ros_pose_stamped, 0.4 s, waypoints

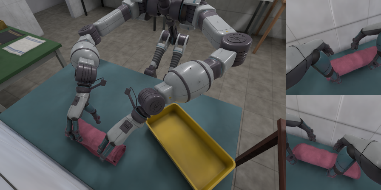R 1035 40 78, 20 34 -92, 98 -3 20, 92, tips 21 2 153, 30 114 155, 6 114 155. L 1038 176 87, 23 -35 -91, -97 3 -25, 101, tips 21 4 154, 30 -115 155, 6 -119 154. Base. Camera 1173 422 676, -55 -34 -76, -49 87 -3
right_pose: {position: {x: 1.0354, y: 0.0395, z: 0.0784}, orientation: {x: -0.692, y: -0.693, z: -0.195, w: 0.049}}
right_gripper: {position: 0.0922}
right_thumb: {thumb_x: 0.0212, thumb_y: 0.0015, thumb_z: 0.1533}
right_index: {index_x: 0.0301, index_y: 0.1139, index_z: 0.1546}
right_middle: {middle_x: 0.0056, middle_y: 0.1144, middle_z: 0.1545}
left_pose: {position: {x: 1.0385, y: 0.1765, z: 0.0869}, orientation: {x: 0.664, y: -0.717, z: 0.209, w: 0.036}}
left_gripper: {position: 0.1010}
left_thumb: {thumb_x: 0.0214, thumb_y: 0.0042, thumb_z: 0.1543}
left_index: {index_x: 0.0300, index_y: -0.1155, index_z: 0.1546}
left_middle: {middle_x: 0.0058, middle_y: -0.1189, middle_z: 0.1542}
base: {forward: 0.0000, left: 0.0000, turn_left: 0.000}

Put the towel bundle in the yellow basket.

right_pose: {position: {x: 1.0417, y: 0.0521, z: 0.0452}, orientation: {x: -0.696, y: -0.689, z: -0.195, w: 0.047}}
right_gripper: {position: 0.0899}
right_thumb: {thumb_x: 0.0212, thumb_y: 0.0036, thumb_z: 0.1533}
right_index: {index_x: 0.0301, index_y: 0.1119, index_z: 0.1546}
right_middle: {middle_x: 0.0056, middle_y: 0.1124, middle_z: 0.1545}
left_pose: {position: {x: 1.0487, y: 0.1612, z: 0.0479}, orientation: {x: 0.665, y: -0.719, z: 0.195, w: 0.051}}
left_gripper: {position: 0.0902}
left_thumb: {thumb_x: 0.0214, thumb_y: 0.0007, thumb_z: 0.1535}
left_index: {index_x: 0.0300, index_y: -0.1074, index_z: 0.1545}
left_middle: {middle_x: 0.0058, middle_y: -0.1101, middle_z: 0.1541}
base: {forward: 0.0000, left: -0.0001, turn_left: 0.000}
